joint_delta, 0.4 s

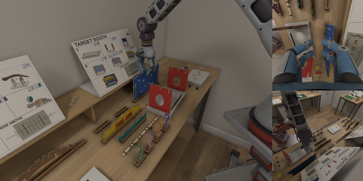R joints 60 40 93 0 48 -8, 534 -526 998, 0 1 -100, 61 -79 -1, 20, tips 19 -18 147, 18 18 147, -18 18 147, -18 -18 147. Torso joints 495. Base. Camera 783 239 1387, -20 -81 -55, -97 25 -2

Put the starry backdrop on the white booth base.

R495549427500524504500t500499499i500500500m500500500r500500500 B500500500
